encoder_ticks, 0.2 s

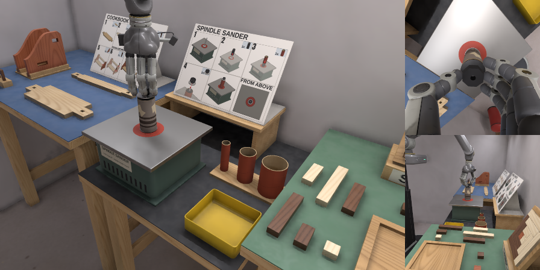R joints -4 46 5 100 -16 40 135, 611 77 1042, -1 0 -100, -68 -73 0, 38, tips 0 -31 176, 30 28 178, 0 30 178, -30 28 178. Torso joints 995. Camera 129 -654 1399, 60 60 -53, 71 -70 3
1998,2572,2100,3186,1864,2504,3583,38,0,-31,176,30,28,178,0,30,178,-30,28,178,995

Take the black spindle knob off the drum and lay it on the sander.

2009,2573,2116,3184,1843,2506,3589,34,0,-27,175,30,25,178,0,27,178,-30,27,178,996
